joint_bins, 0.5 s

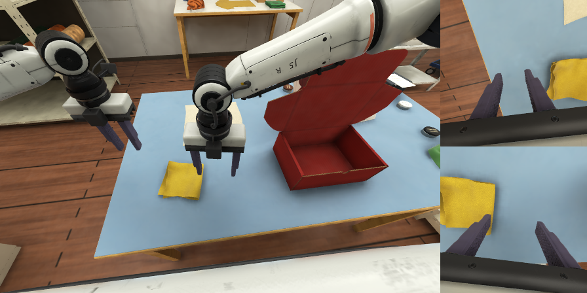R joints 114 12 -117 106 -71 65 -87, 378 -20 82, -1 0 -100, -15 -99 1, 86. L joints 88 48 -84 99 90 -95 47, 475 238 108, -1 0 -100, -7 -100 0, 43. Torso joints 325. Base. Head -6 52. Camera 145 -7 488, 62 -6 -78, -10 -100 0

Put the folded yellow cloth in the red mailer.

122 114 129 118 126 126 135 179 129 129 129 120 128 127 121 79 128 128 128 128 128 128
